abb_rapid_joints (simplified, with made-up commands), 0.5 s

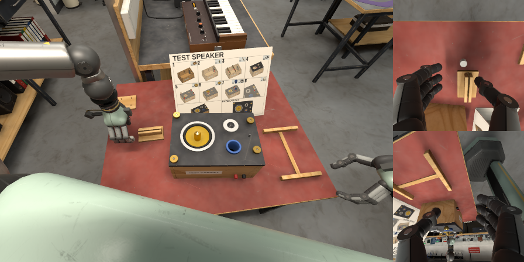R joints 111 91 -119 112 -73 30 -73, 363 -370 964, -6 57 -82, -99 -11 0, 70, tips 0 -45 145, 23 44 147, 0 43 147, -23 43 147. L joints 111 68 -129 120 -70 -3 -25, 409 369 898, -1 1 -100, 96 28 0, 63, tips 0 41 145, 23 -40 146, 0 -40 146, -23 -40 147. Torso joints 760. Base. Camera 121 16 1473, 52 12 -85, 23 -97 0
T_ROB_R: MoveAbsJ [111.5,91.4,-119.1,112.5,-73.2,30.1,-73.3], v10, fine, tool0;
T_ROB_R: g_MoveTo 70.2;
T_ROB_R: Set_thumb [0.0,-44.7,144.9];
T_ROB_R: Set_index [23.0,43.6,146.5];
T_ROB_R: Set_middle [0.0,43.2,146.8];
T_ROB_R: Set_ring [-23.0,43.2,146.6];
T_ROB_L: MoveAbsJ [111.1,68.1,-129.4,120.1,-69.6,-3.0,-24.9], v10, fine, tool0;
T_ROB_L: g_MoveTo 63.2;
T_ROB_L: Set_thumb [0.0,41.1,144.6];
T_ROB_L: Set_index [23.0,-39.8,146.2];
T_ROB_L: Set_middle [0.0,-39.8,146.4];
T_ROB_L: Set_ring [-23.0,-40.1,146.9];
Set_torso [760.4];
Set_base [0.0,0.0,0.0];

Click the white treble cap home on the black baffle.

T_ROB_R: MoveAbsJ [111.4,91.4,-119.2,112.4,-73.0,30.0,-73.3], v10, fine, tool0;
T_ROB_R: g_MoveTo 70.9;
T_ROB_R: Set_thumb [0.0,-44.6,145.4];
T_ROB_R: Set_index [23.0,43.2,146.5];
T_ROB_R: Set_middle [0.0,43.3,146.8];
T_ROB_R: Set_ring [-23.0,43.7,146.6];
T_ROB_L: MoveAbsJ [107.1,69.3,-127.0,118.8,-69.0,-5.0,-27.0], v40, fine, tool0;
T_ROB_L: g_MoveTo 64.0;
T_ROB_L: Set_thumb [0.0,42.1,145.1];
T_ROB_L: Set_index [23.0,-41.3,146.7];
T_ROB_L: Set_middle [0.0,-40.1,146.7];
T_ROB_L: Set_ring [-23.0,-41.5,146.9];
Set_torso [761.6];
